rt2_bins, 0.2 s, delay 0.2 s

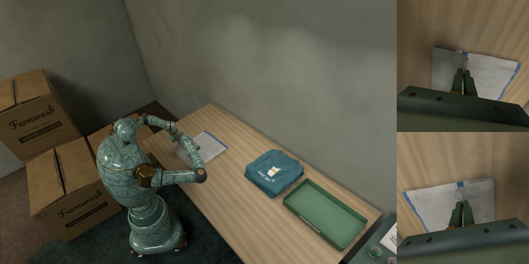R 494 -102 89, 24 1 -97, -97 -4 -24, 5. L 485 115 90, 23 2 -97, 97 4 23, 5. Base. Camera -33 -1202 1428, 35 66 -67, 81 -57 -14

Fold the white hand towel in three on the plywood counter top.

0 129 128 127 128 128 128 244 129 128 128 128 128 128 244 128 128 128
